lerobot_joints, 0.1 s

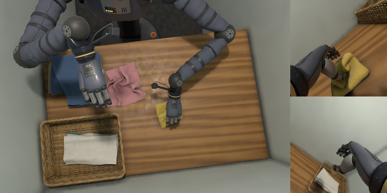R joints 99 16 -50 105 46 -99 53, 537 6 482, 47 14 -87, 83 25 50, 40, tips 15 19 124, 21 74 126, 4 74 126, -12 75 122, -27 76 109. L joints 49 59 -67 111 15 -52 68, 598 260 46, 35 -1 -94, -94 2 -35, 61, tips 14 -4 123, 21 -81 125, 4 -81 125, -13 -82 122, -28 -84 109. Torso joints 642. Base. Camera 604 134 1169, -10 0 -100, -2 100 0
{"right_j1.pos": 99.1, "right_j2.pos": 16.4, "right_j3.pos": -50.1, "right_j4.pos": 104.9, "right_j5.pos": 46.3, "right_j6.pos": -98.6, "right_j7.pos": 52.9, "right_grip.pos": 41, "right_thumb_x.pos": 14.9, "right_thumb_y.pos": 19.4, "right_thumb_z.pos": 124.4, "right_index_x.pos": 21.1, "right_index_y.pos": 74.2, "right_index_z.pos": 125.6, "right_middle_x.pos": 4.3, "right_middle_y.pos": 74.2, "right_middle_z.pos": 125.6, "right_ring_x.pos": -12.5, "right_ring_y.pos": 74.9, "right_ring_z.pos": 121.6, "right_little_x.pos": -27.5, "right_little_y.pos": 76.4, "right_little_z.pos": 109.5, "left_j1.pos": 49.0, "left_j2.pos": 59.1, "left_j3.pos": -66.9, "left_j4.pos": 111.1, "left_j5.pos": 14.7, "left_j6.pos": -52.2, "left_j7.pos": 68.3, "left_grip.pos": 64, "left_thumb_x.pos": 14.5, "left_thumb_y.pos": -4.4, "left_thumb_z.pos": 122.8, "left_index_x.pos": 21.1, "left_index_y.pos": -80.7, "left_index_z.pos": 125.2, "left_middle_x.pos": 3.9, "left_middle_y.pos": -81.1, "left_middle_z.pos": 125.2, "left_ring_x.pos": -12.8, "left_ring_y.pos": -81.9, "left_ring_z.pos": 121.8, "left_little_x.pos": -27.5, "left_little_y.pos": -84.1, "left_little_z.pos": 109.5, "t1.pos": 641.8, "forward.pos": 0.0, "left.pos": 0.0, "turn_left.pos": 0.0}

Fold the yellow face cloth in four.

{"right_j1.pos": 99.1, "right_j2.pos": 16.4, "right_j3.pos": -50.1, "right_j4.pos": 104.9, "right_j5.pos": 46.3, "right_j6.pos": -98.5, "right_j7.pos": 52.9, "right_grip.pos": 41, "right_thumb_x.pos": 15.1, "right_thumb_y.pos": 18.7, "right_thumb_z.pos": 124.6, "right_index_x.pos": 21.1, "right_index_y.pos": 74.4, "right_index_z.pos": 125.7, "right_middle_x.pos": 4.3, "right_middle_y.pos": 74.7, "right_middle_z.pos": 125.8, "right_ring_x.pos": -12.4, "right_ring_y.pos": 74.9, "right_ring_z.pos": 121.5, "right_little_x.pos": -26.8, "right_little_y.pos": 76.2, "right_little_z.pos": 109.4, "left_j1.pos": 50.6, "left_j2.pos": 58.9, "left_j3.pos": -67.3, "left_j4.pos": 110.5, "left_j5.pos": 19.2, "left_j6.pos": -53.1, "left_j7.pos": 65.8, "left_grip.pos": 72, "left_thumb_x.pos": 15.3, "left_thumb_y.pos": -0.1, "left_thumb_z.pos": 123.1, "left_index_x.pos": 21.1, "left_index_y.pos": -84.1, "left_index_z.pos": 125.2, "left_middle_x.pos": 3.9, "left_middle_y.pos": -84.2, "left_middle_z.pos": 125.3, "left_ring_x.pos": -12.8, "left_ring_y.pos": -84.8, "left_ring_z.pos": 121.8, "left_little_x.pos": -27.8, "left_little_y.pos": -87.2, "left_little_z.pos": 109.5, "t1.pos": 641.8, "forward.pos": 0.0, "left.pos": 0.0, "turn_left.pos": 0.0}
